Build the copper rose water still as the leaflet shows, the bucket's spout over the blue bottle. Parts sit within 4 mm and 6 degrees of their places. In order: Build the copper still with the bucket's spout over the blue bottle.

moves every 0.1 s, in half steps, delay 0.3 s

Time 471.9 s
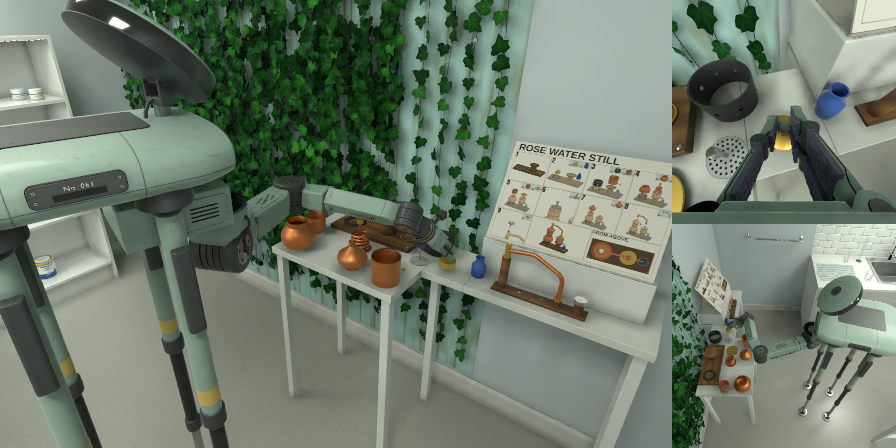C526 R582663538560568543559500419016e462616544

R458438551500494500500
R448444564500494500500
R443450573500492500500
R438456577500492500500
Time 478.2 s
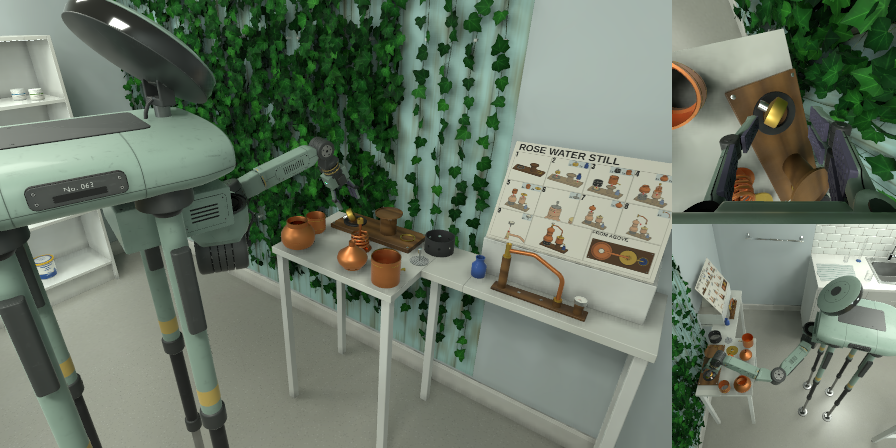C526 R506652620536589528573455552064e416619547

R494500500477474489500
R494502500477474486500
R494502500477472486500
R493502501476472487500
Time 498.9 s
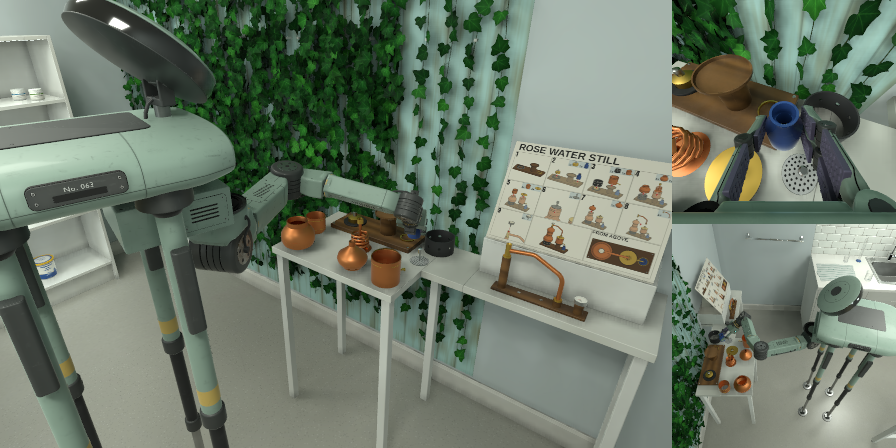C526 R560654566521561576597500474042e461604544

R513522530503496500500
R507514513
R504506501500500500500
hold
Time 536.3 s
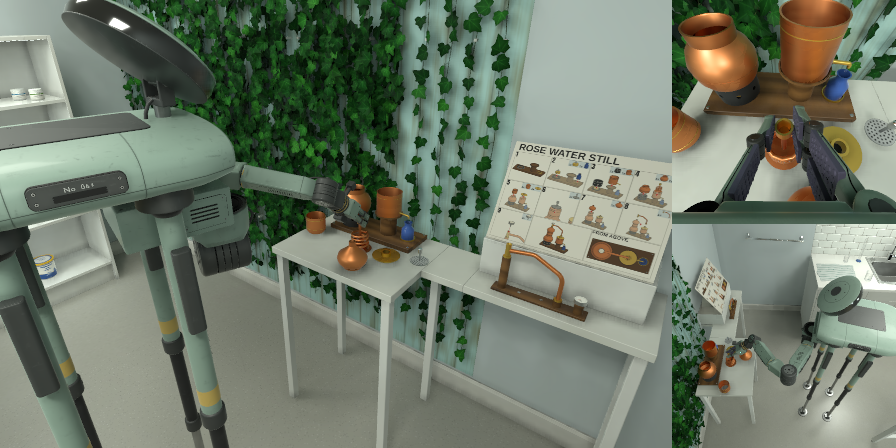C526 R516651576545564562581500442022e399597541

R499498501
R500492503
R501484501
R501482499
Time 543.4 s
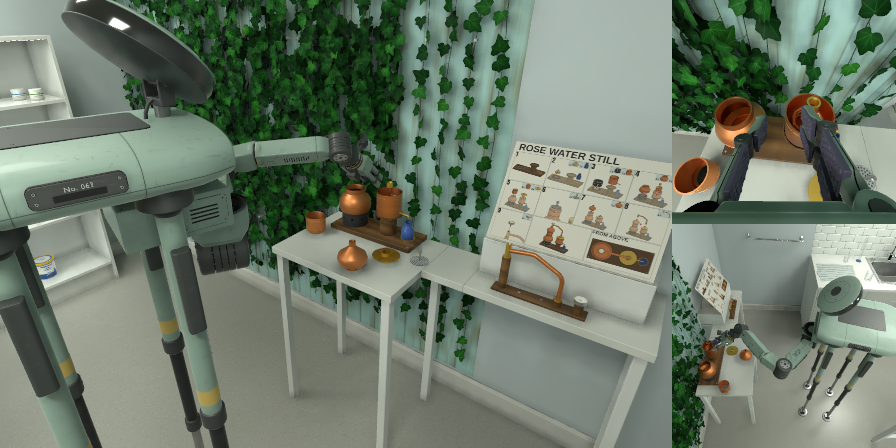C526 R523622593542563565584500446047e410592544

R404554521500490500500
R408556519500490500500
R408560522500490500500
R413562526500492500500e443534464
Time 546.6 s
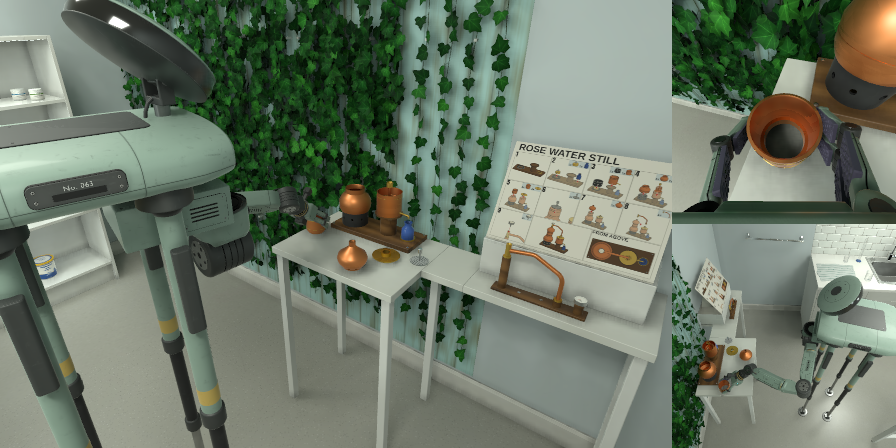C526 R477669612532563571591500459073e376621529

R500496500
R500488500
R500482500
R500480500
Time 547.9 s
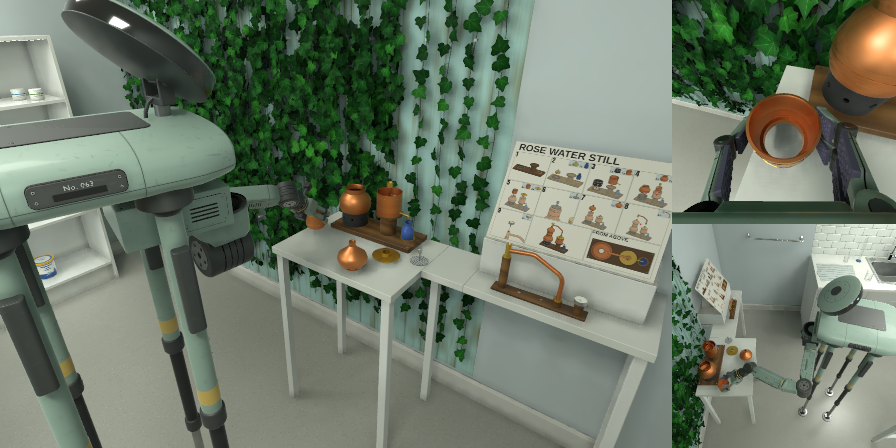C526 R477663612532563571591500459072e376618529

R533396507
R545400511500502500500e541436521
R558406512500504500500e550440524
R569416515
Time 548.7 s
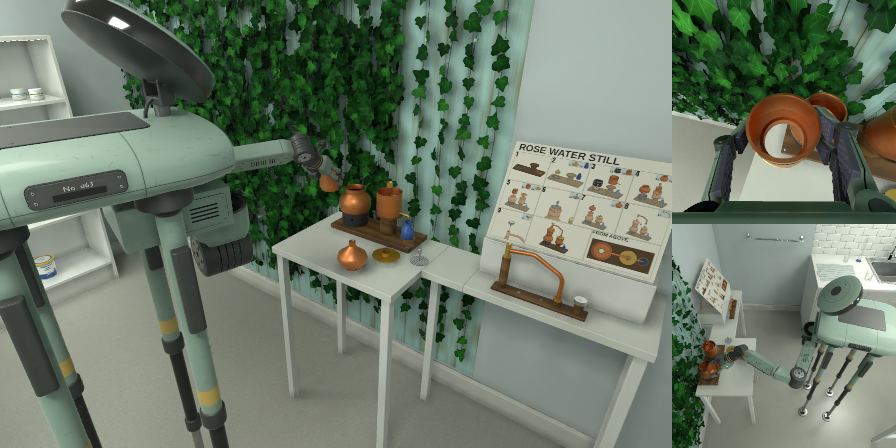C526 R493626616533564570590500457072e388596536

R564514512
R534530508
R513534504
R501522501
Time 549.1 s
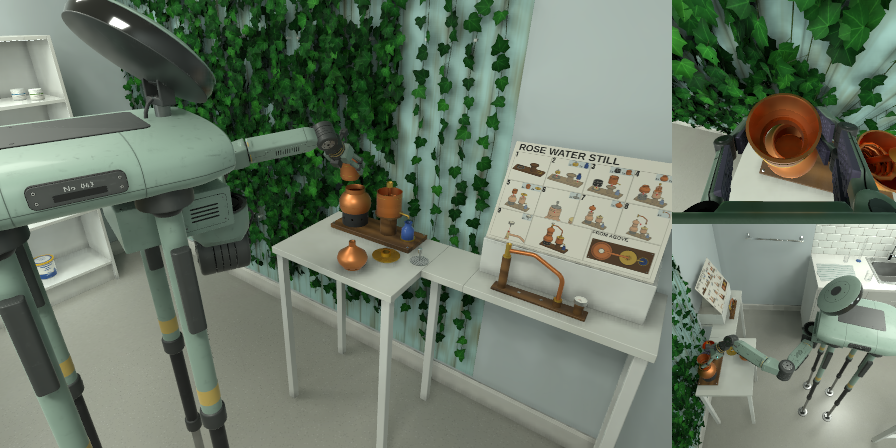C526 R511620620534563569590500456072e406591543

hold
hold
hold
hold
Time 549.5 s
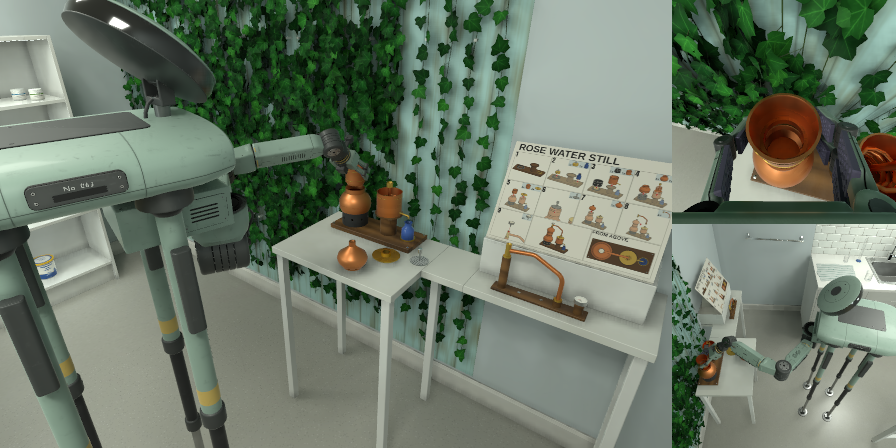C526 R514625621535563570590500455072e410595544

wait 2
R499508499
R499516499499500501500
R500520500
R501518499
R500518500
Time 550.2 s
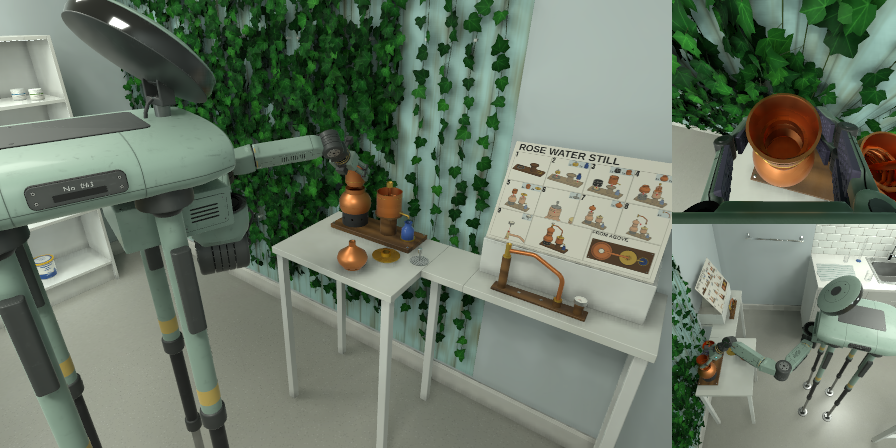C526 R514627621535563569590500455072e409595544

R500516500
R500510500
hold
hold
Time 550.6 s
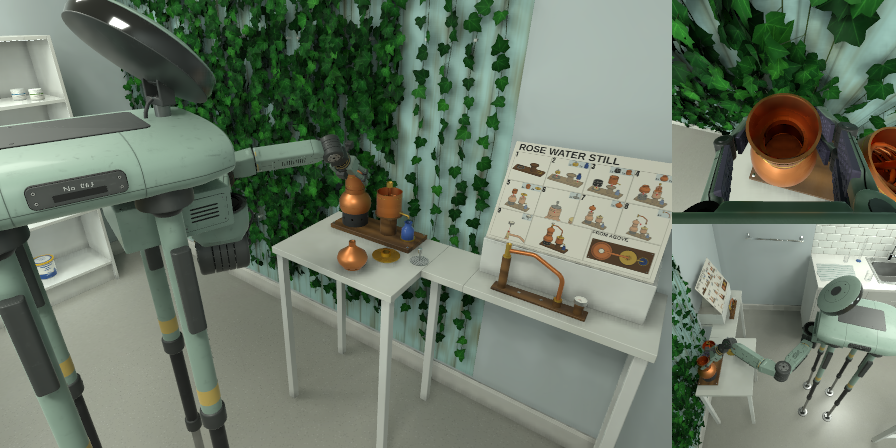C526 R514631621534564569590500455072e409597545

R500500500500500500511
hold
hold
hold
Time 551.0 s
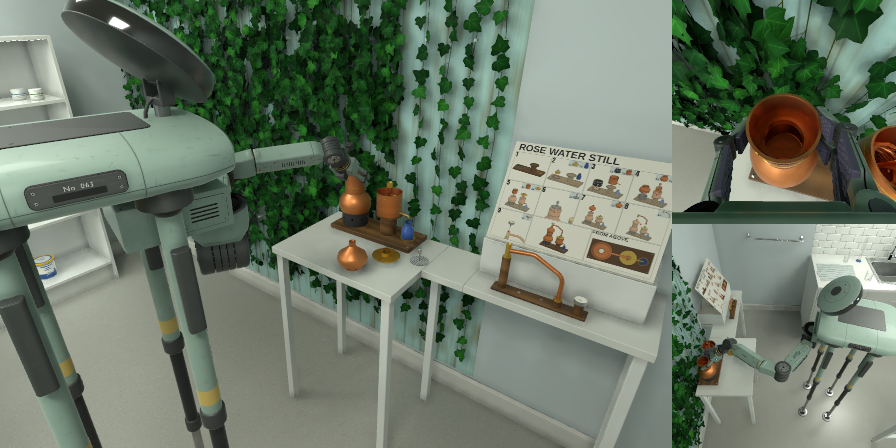C526 R514631621534563569590500455072e409598545

hold
hold
R499494496
R496484490
R491472483
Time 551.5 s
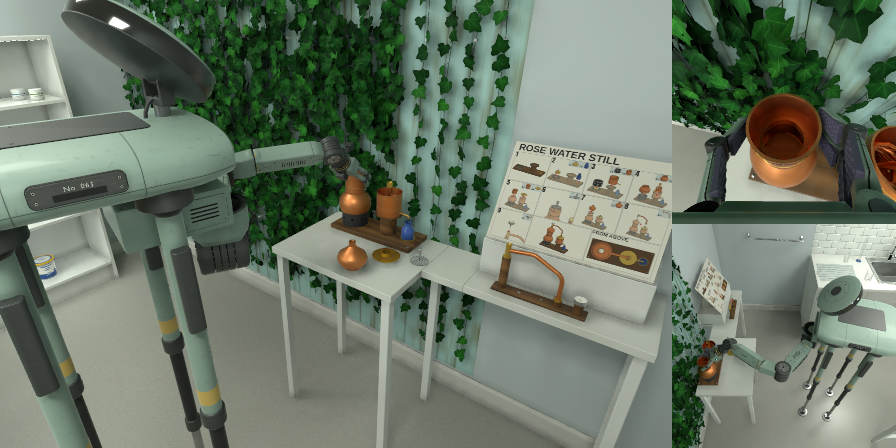C526 R514631621534563569590500455083e409598545

R487462479e484472490
R486456475
R484456470
R480456463
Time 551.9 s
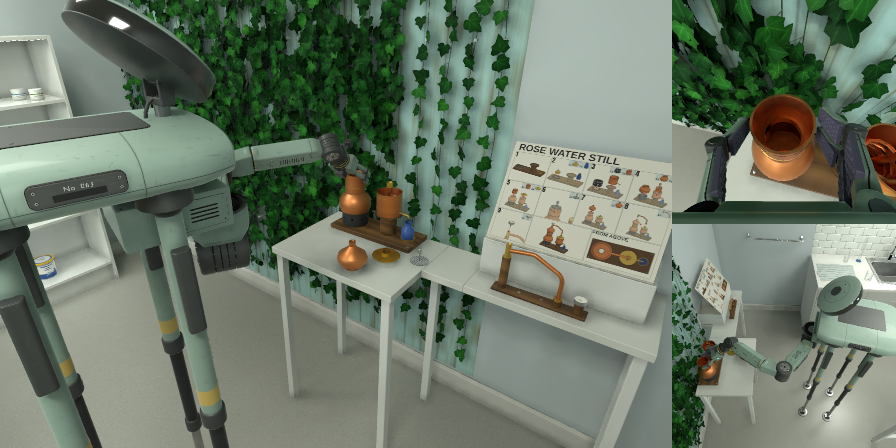C526 R513627619534563569590500455083e408596544

R474456452
R471456444
R468462441
R471470449
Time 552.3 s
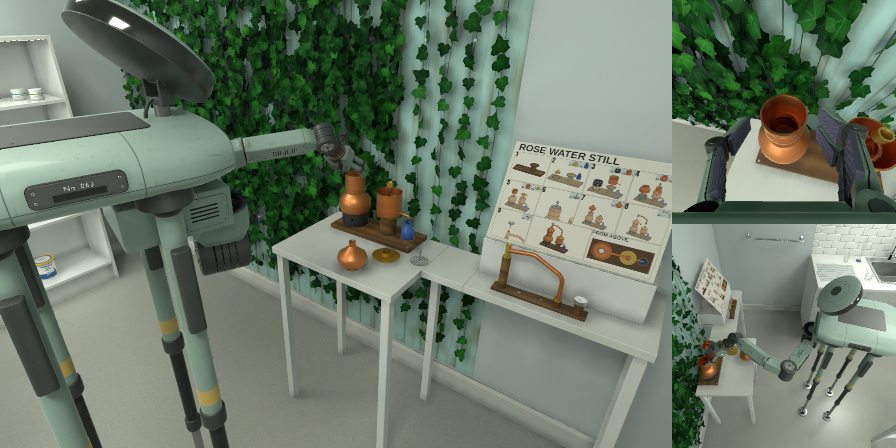C526 R509618611535563569590500455083e403590541

R478478462
R488488477
hold
hold
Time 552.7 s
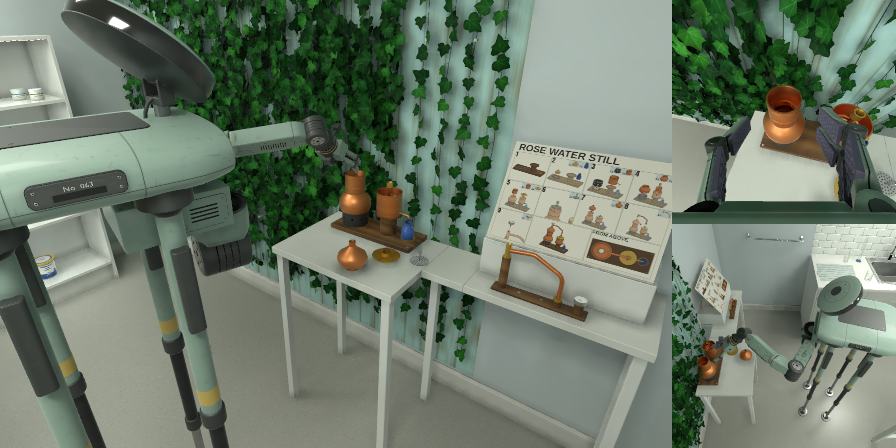C526 R503610599535563570590500455083e395585536

hold
B504501500
B516504500
B532507500
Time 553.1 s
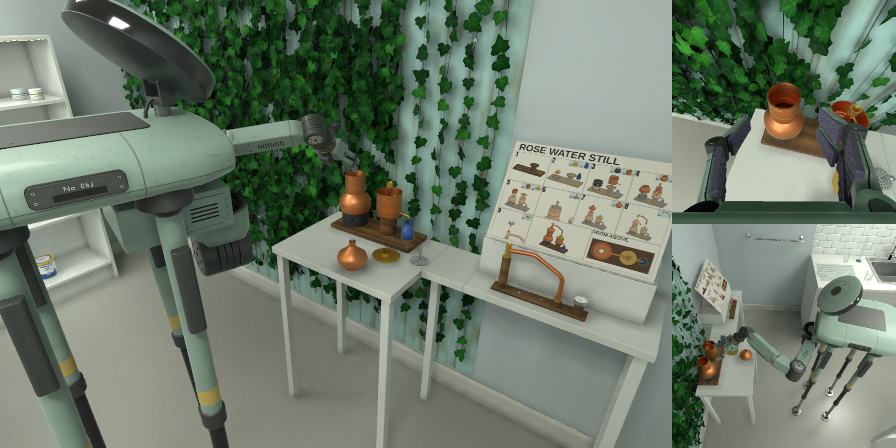C526 R502609597534563569590500456083e394584535

B544509500
B548510500
B542510501
B528507501
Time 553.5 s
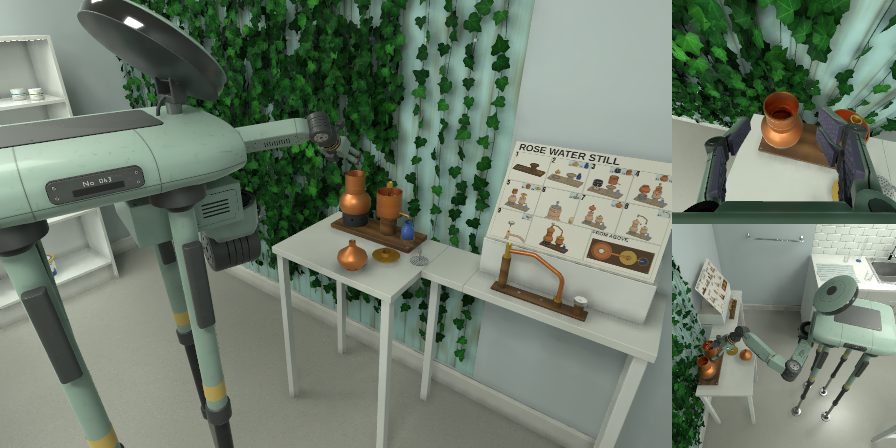C526 R508609604534563569590500455083e398584540

hold
hold
hold
hold
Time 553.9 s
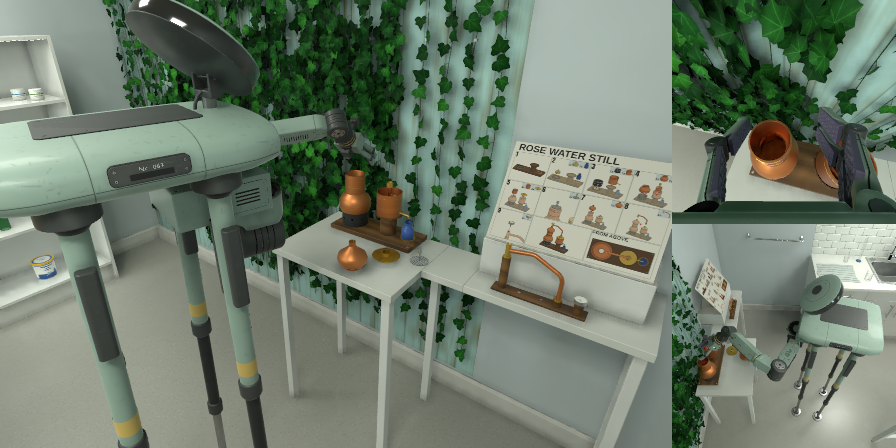C526 R519610617534564569590500456083e410584554

hold
hold
R500500497500500500462
R504510487499502501500
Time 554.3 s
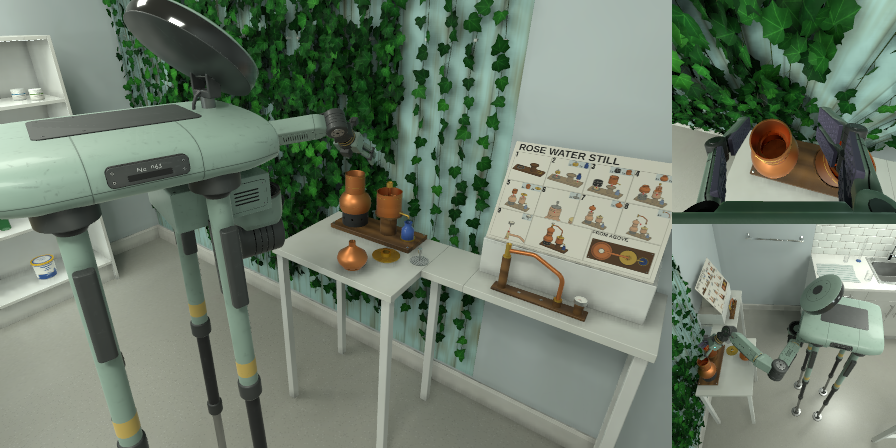C526 R518609616534563569590500456083e410584554

R508520474496502504500
R517532452489504509500
R522540432483508511500
R528546415478512517500
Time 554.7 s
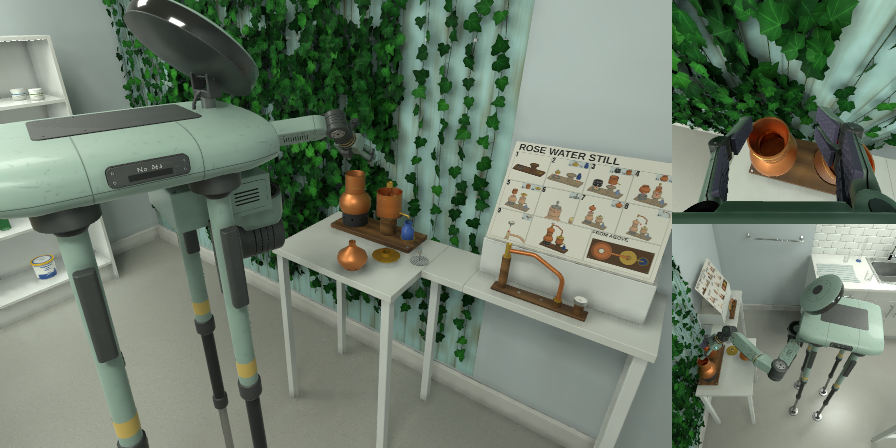C526 R519611614534564568589500455075e410584554

R529548408475514520500
R530546409473514521500
R529548411470514521500
R526548416470514521500
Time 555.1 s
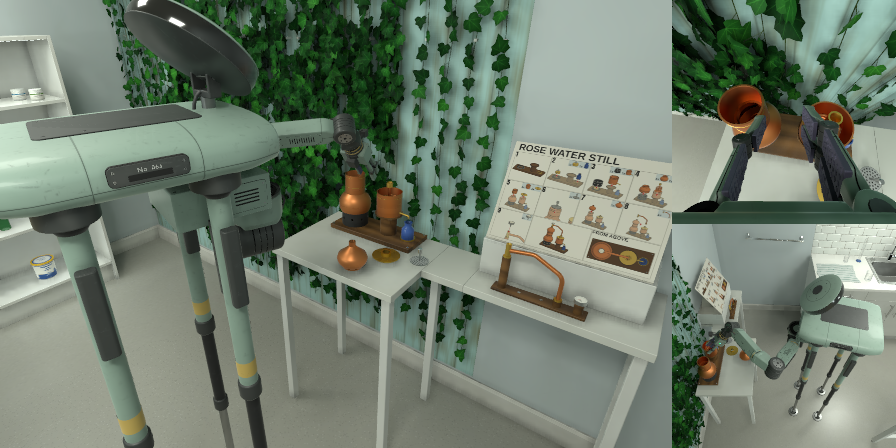C526 R524619599531576557586503449045e414583555

R525548421472514523500
R525554421472514523500
R526564422470514521500
R522574432472514520500
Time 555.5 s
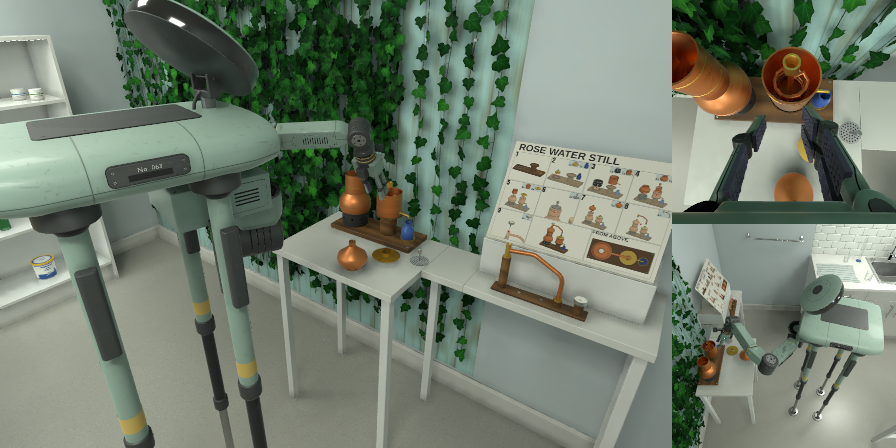C526 R530629581524590537580504440045e424582559

R518584439475514520500
R514590455478510517500
R510586473482508513500
R504564490489506509500
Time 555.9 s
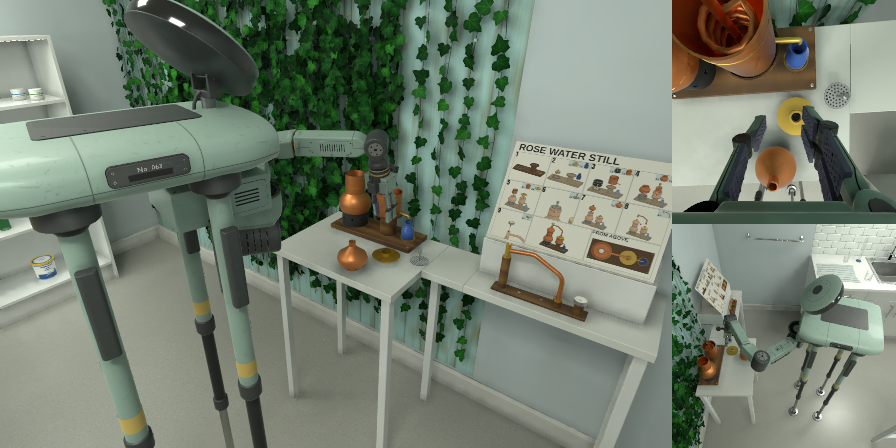C526 R535644565512598516572503431045e437586563

R501544496
R501522499
R500506500499500499500
hold
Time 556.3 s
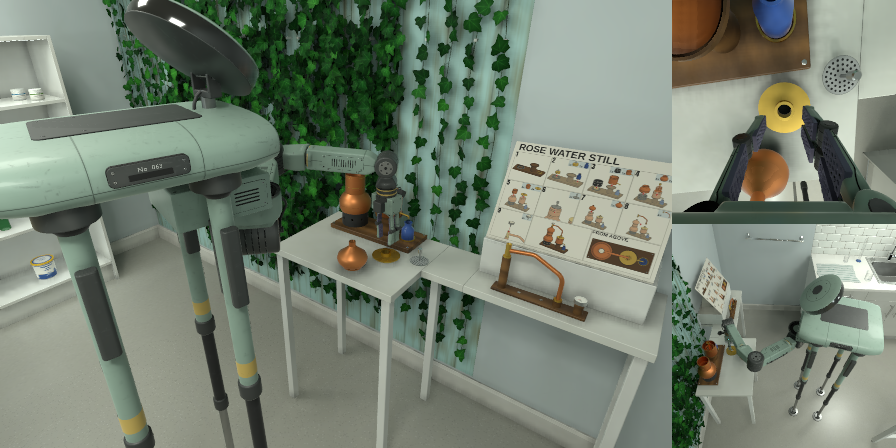C526 R537660560503600504568501427045e445594566

hold
hold
hold
hold
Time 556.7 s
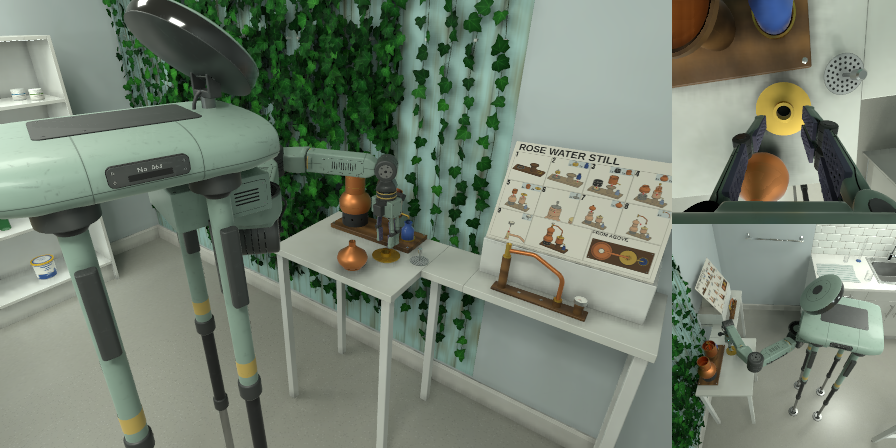C526 R537662560504600503568500427045e445596566

R500514500
R499530501
R499540501
R500540500
R500536500
R500528500
R500516500
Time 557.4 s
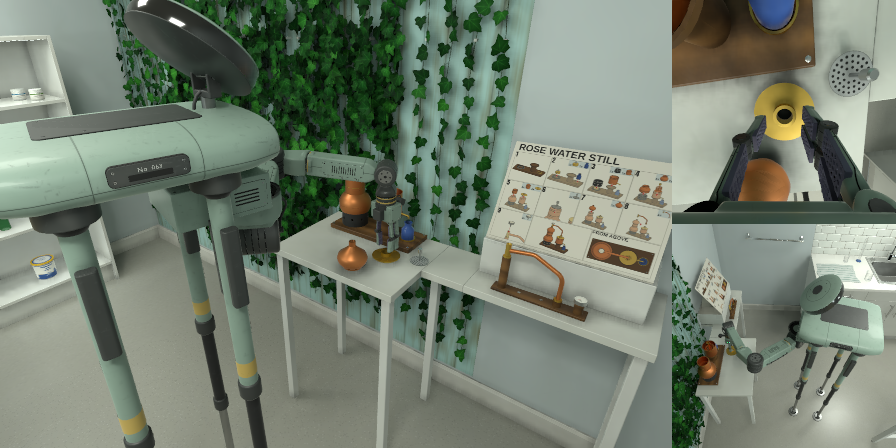C526 R537667560504600503568500427045e445599567

hold
hold
R500500500501500499479
hold
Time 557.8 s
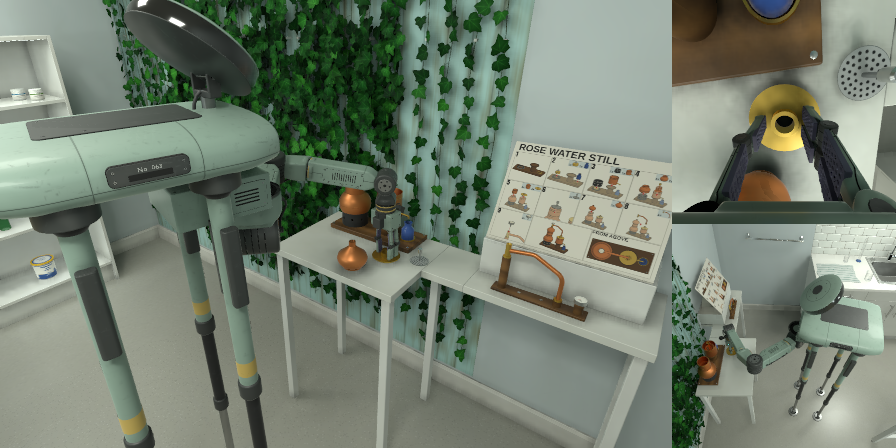C526 R537673560504600503568500427045e446601567

hold
hold
hold
hold
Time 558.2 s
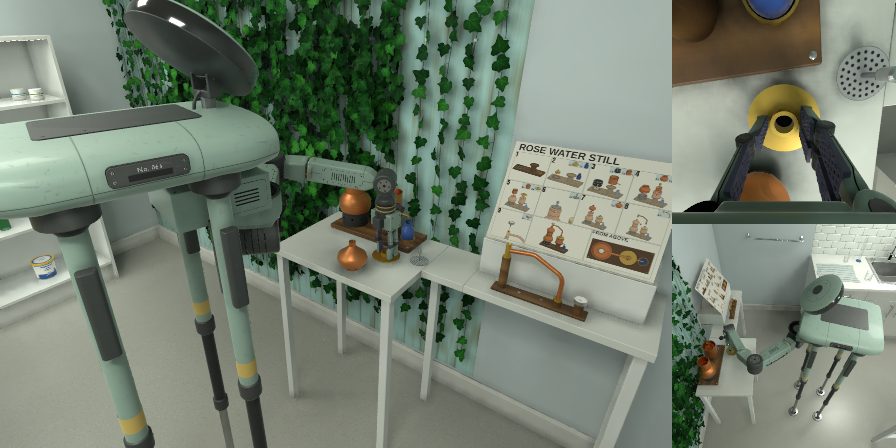C526 R537673560504600504568500427037e445601567

hold
hold
R500498500
R500490500
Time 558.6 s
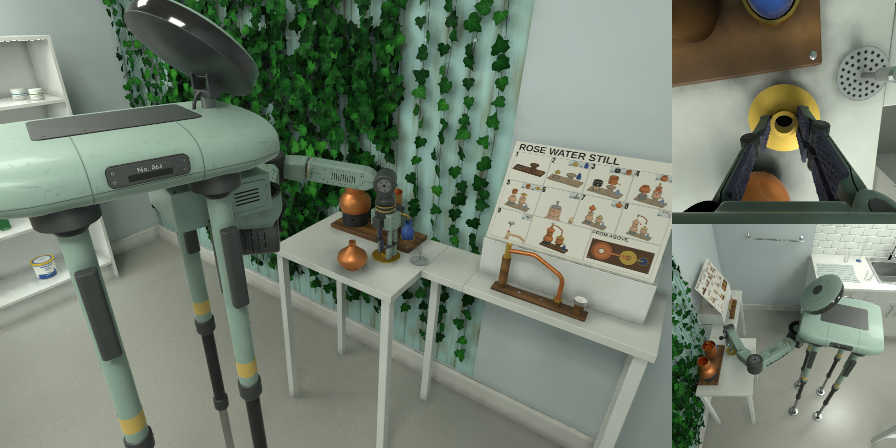C526 R537673560504600504568500427032e445601567

R500482500
R500480500
R500486500
hold
R500498500
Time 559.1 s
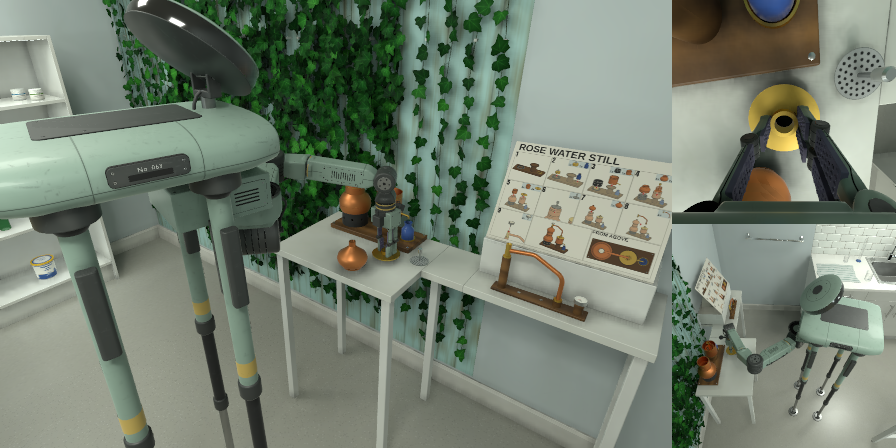C526 R537671560504600504568500427032e445600567

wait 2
R500484500
R500464500
R500440503
R500422506499502501500
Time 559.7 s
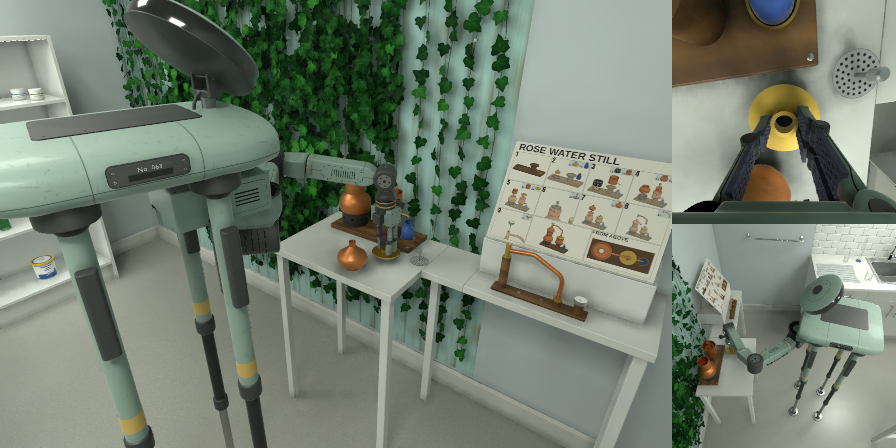C526 R537669560504600504568500427032e445599567

R503404511499504501500
R504396518500504500500e504460490
R504396527500506500500e507464490
R506396534501506501500
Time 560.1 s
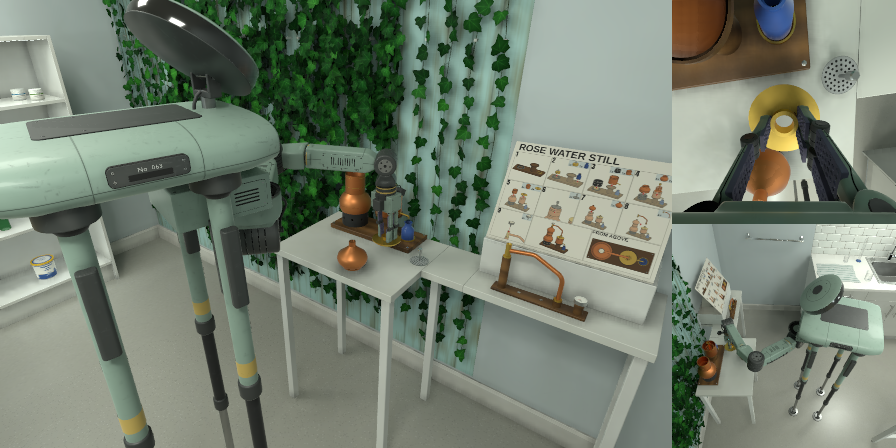C526 R537655561504600503567500426032e444594566

R509402542501506501500
R510408552500506500500
R512412565500506500500
R512422573500506500500
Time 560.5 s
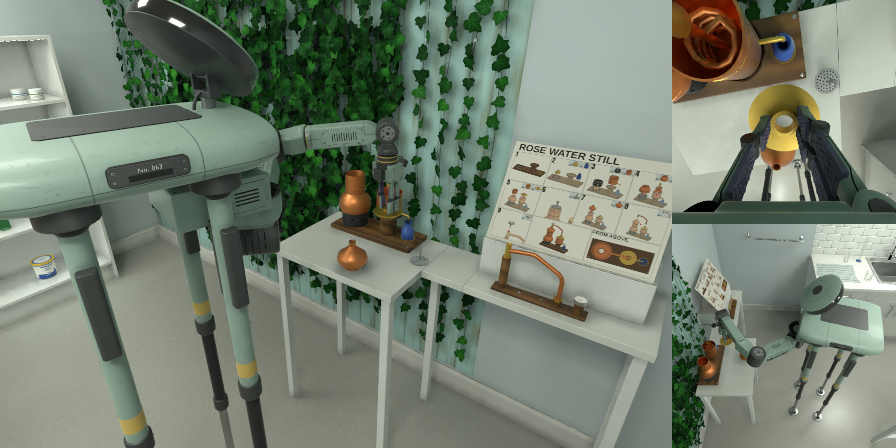C526 R538633567504600503564500423032e446585563

R515436582
R516456586503504500500
R515486576
R510512561503502500500
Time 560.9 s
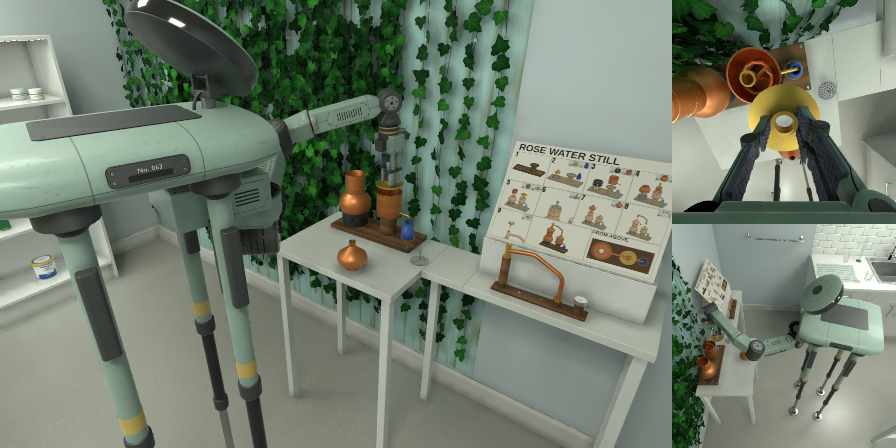C526 R540614582504600502561499420032e452578561

R505530535
R502534516
R501522504
hold
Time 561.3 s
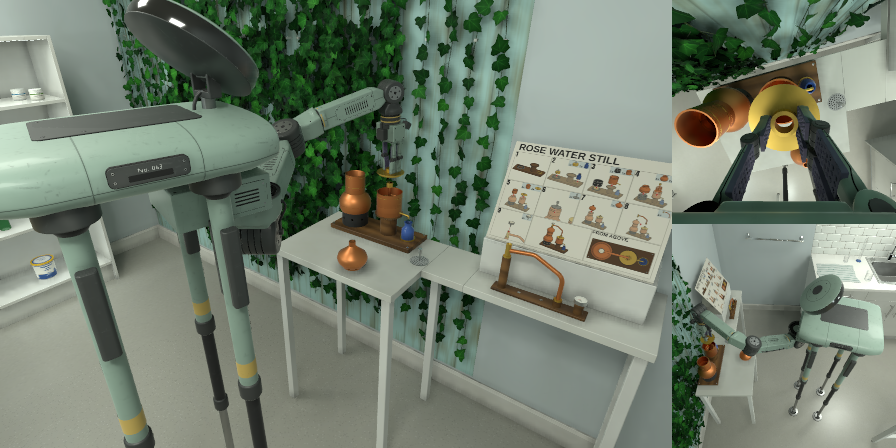C526 R543612596504600502559500419032e461578560

hold
hold
hold
hold
R500500500
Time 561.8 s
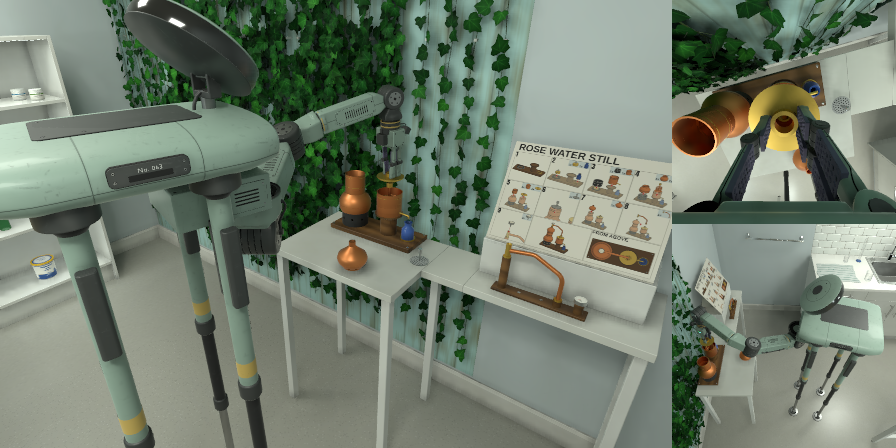C526 R543616597504600503559500419032e461580561

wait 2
R500510500
R500518500501502499500
R500522500
R499522501
R500524500
R500526500
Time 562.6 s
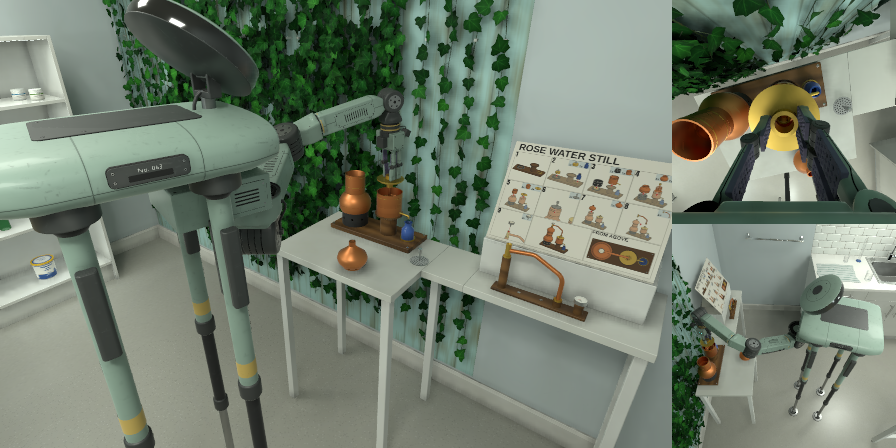C526 R543619597505600504558500419032e460581562

R500530500
R500532500
R500526500
R500520500
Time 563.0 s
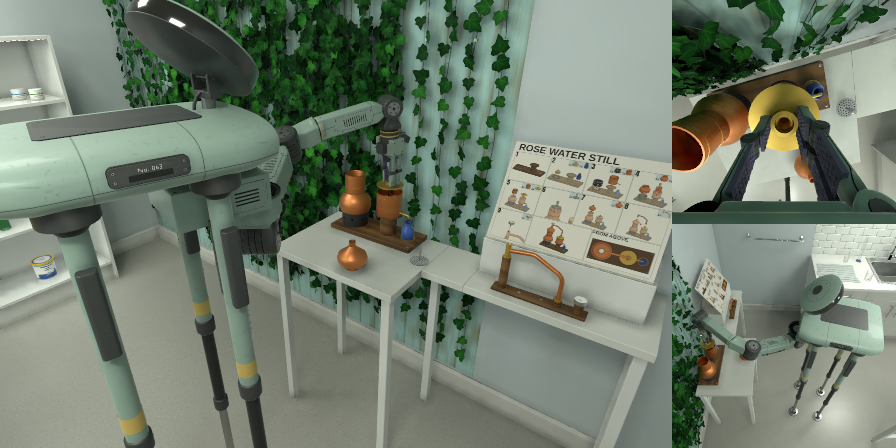C526 R543624597505600504558500419032e458584563

R500512500
hold
hold
R500502500500500500513
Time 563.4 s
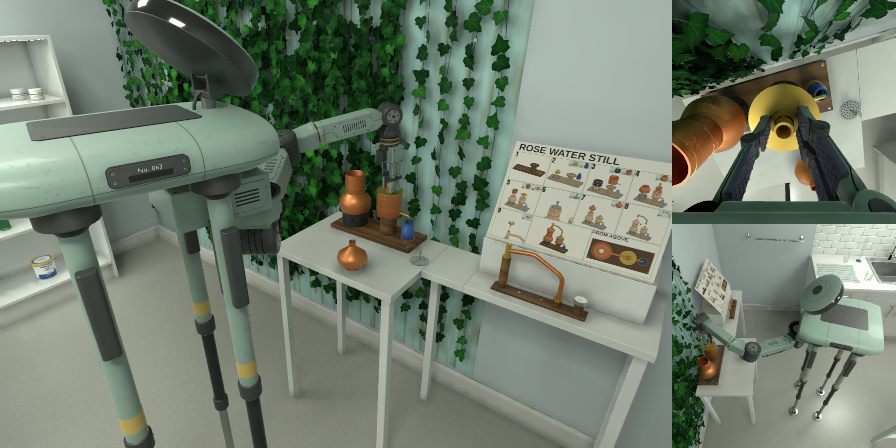C526 R543630597505600504558500419032e457586564

hold
hold
hold
hold
hold
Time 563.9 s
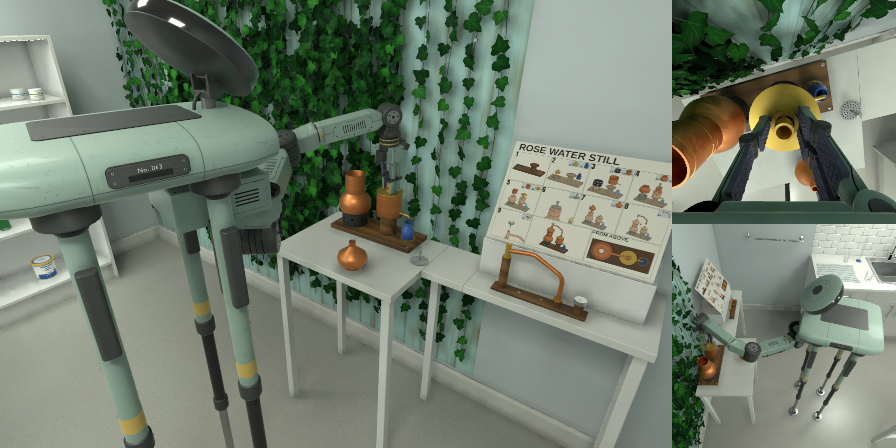C526 R543630597505600504558500419038e457587564

R500492500
R499480499
R499462496
R503448491
R511450474
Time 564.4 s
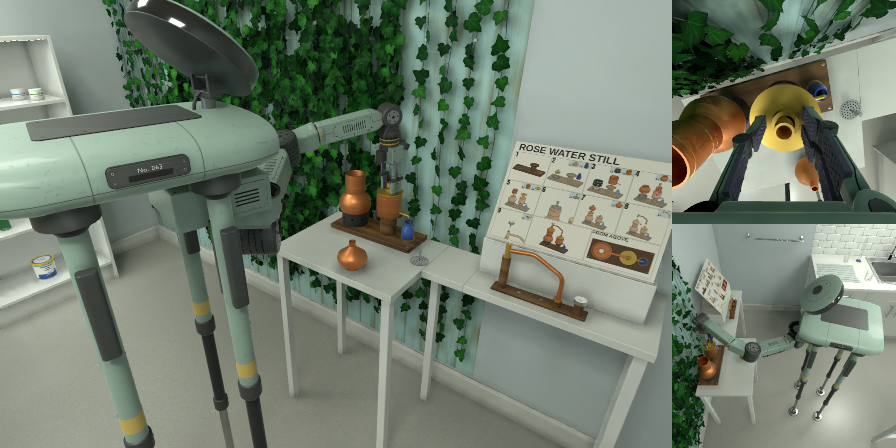C526 R543630597505600503558500419045e457586564

R519464452
R531486432500502500478
R536512418
R539532412499502501500
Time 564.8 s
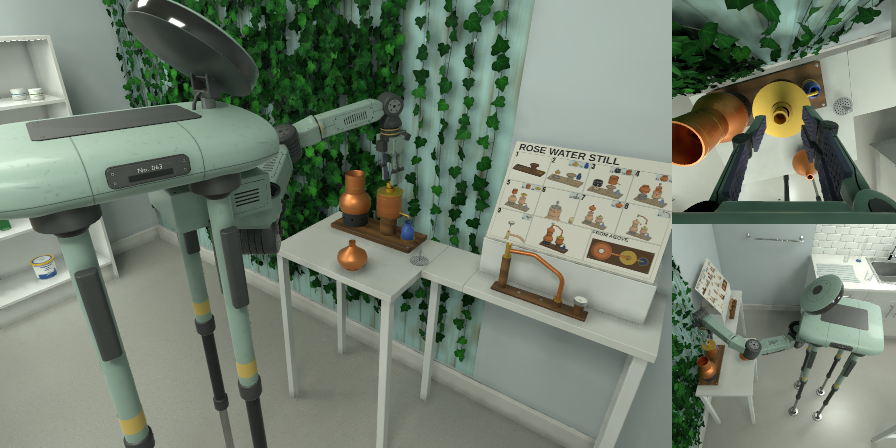C526 R544620595505600504558500419045e459582562

R539546412499504501500
R536554418
R535564419
R532570428500502500500
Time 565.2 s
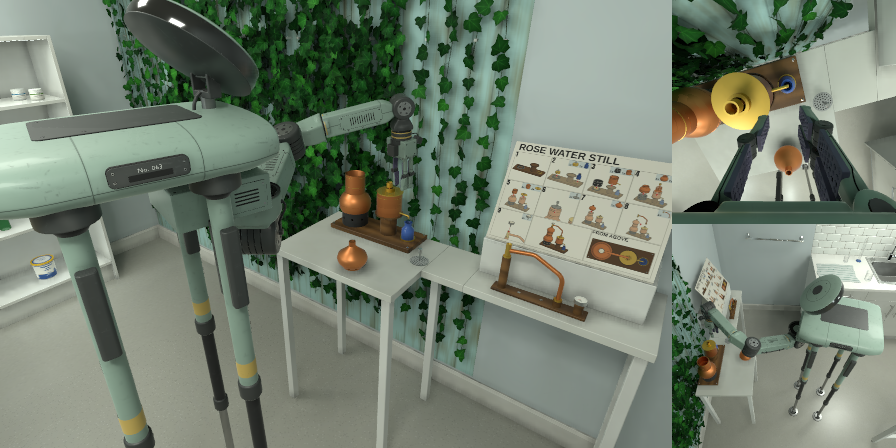C526 R551621578505600504557500418034e462581561

R529576436500504500500
R525580446
R518580462499502499500e517546508
R511570477e511542508
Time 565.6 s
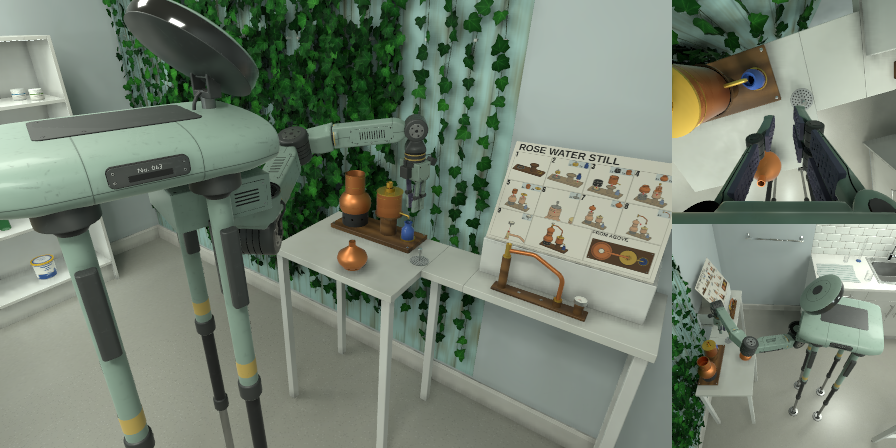C526 R559635561504600504556501417023e467585562

R506554491
R501530499
hold
hold
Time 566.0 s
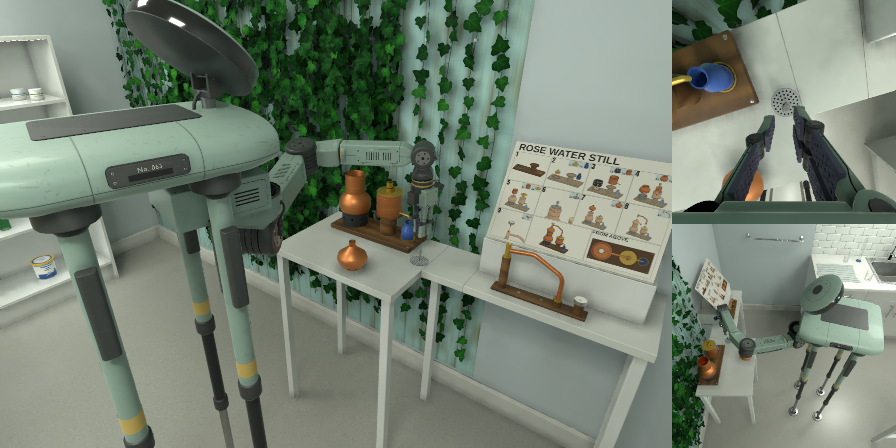C526 R563652552504600503554501416023e471593563

hold
R500500500
hold
hold
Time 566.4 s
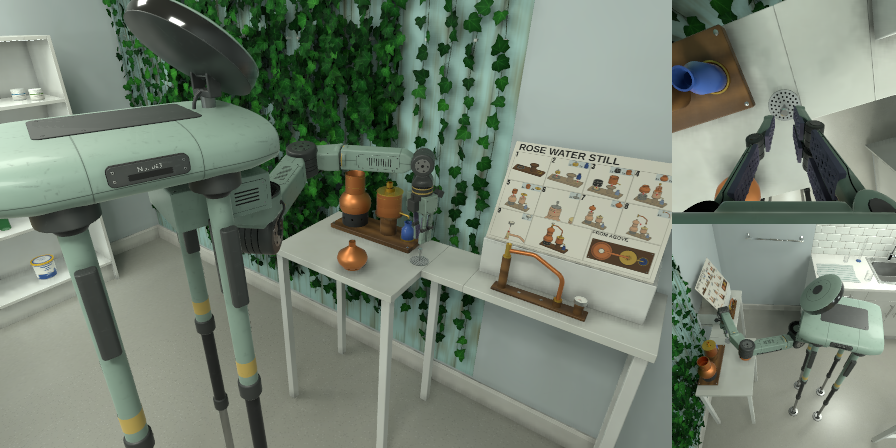C526 R564655552505600503554500416023e471595563

hold
R500514500499500501500
R501528501
R501538501
R501540501
R500536500
R500528500
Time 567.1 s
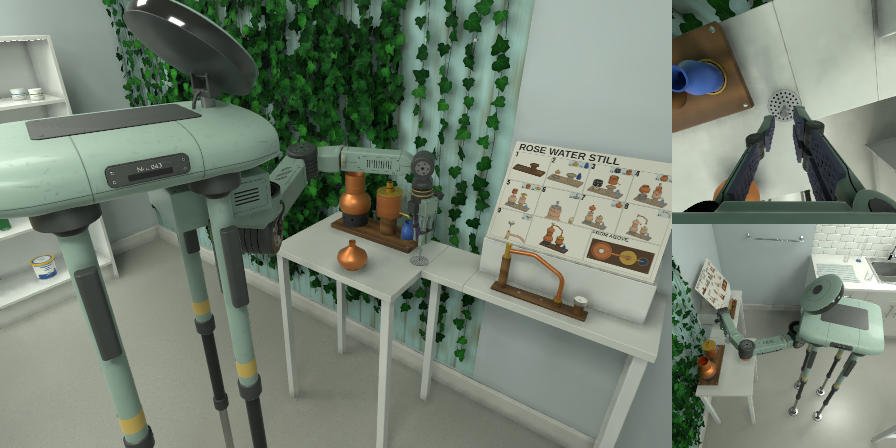C526 R564658552504600503554500416023e472596563

R500514500
R500504500
hold
R500500500500500500477
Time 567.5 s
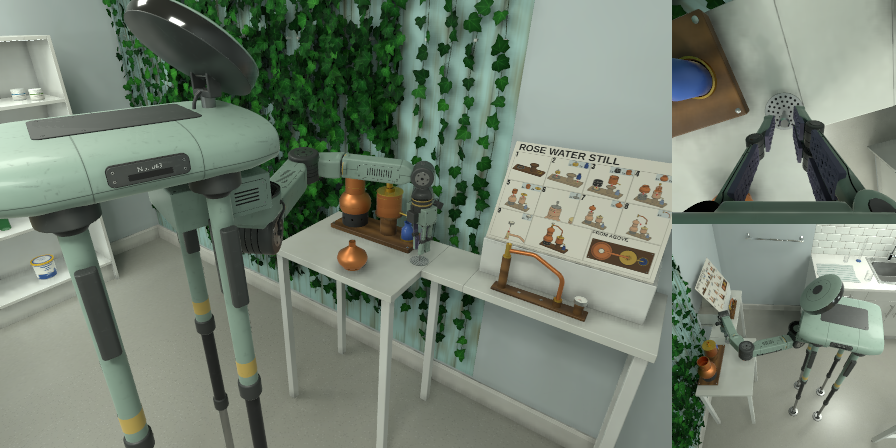C526 R564666552504600503554500416023e472600564

hold
hold
hold
hold
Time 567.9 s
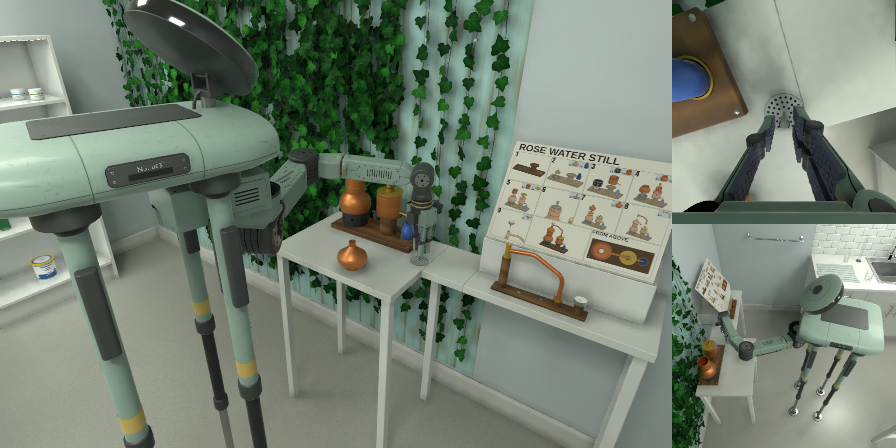C526 R564667552504600503554500416020e472600564

hold
hold
hold
R500496500
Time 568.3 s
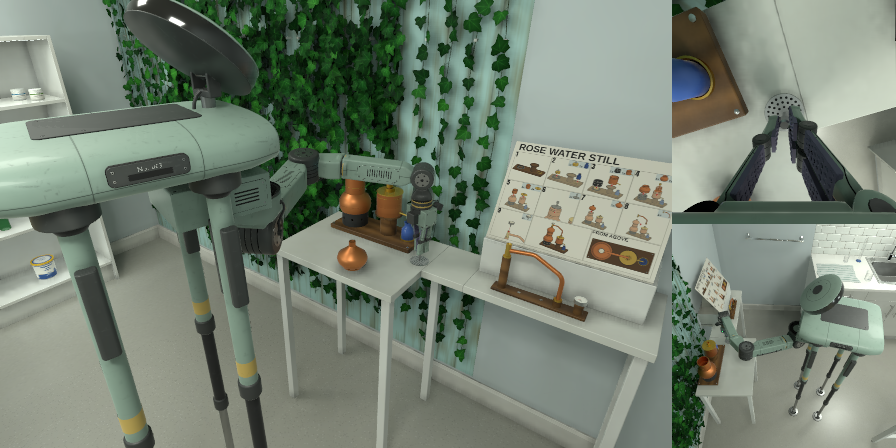C526 R564667552504600503554500416012e472600564

R500488500
R500482500
R500482500
R500488500
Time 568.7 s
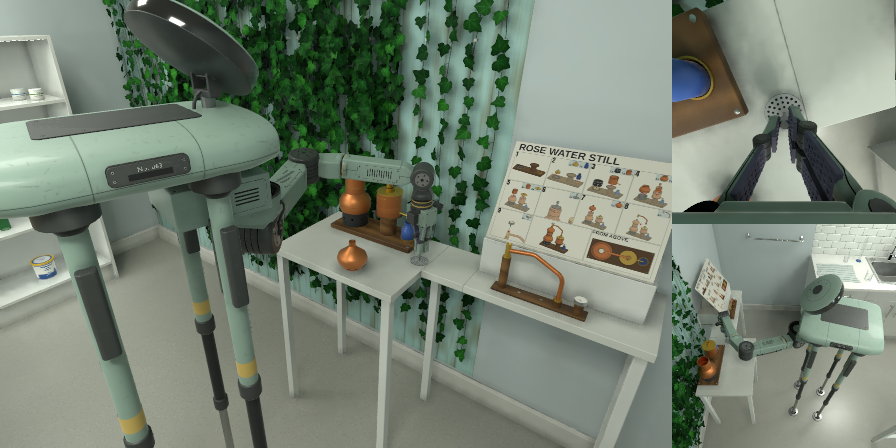C526 R564666552504600503554500416011e472600564

R500494500
hold
hold
R499484499
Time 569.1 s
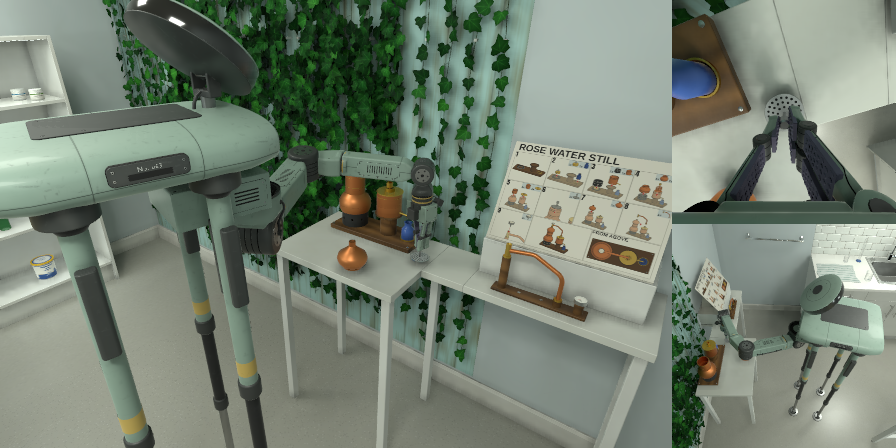C526 R564663552504600503554500416011e472599564

R494466497
R484444496
R473428496500498500500
R463414503500496500500
R455410517499496501500
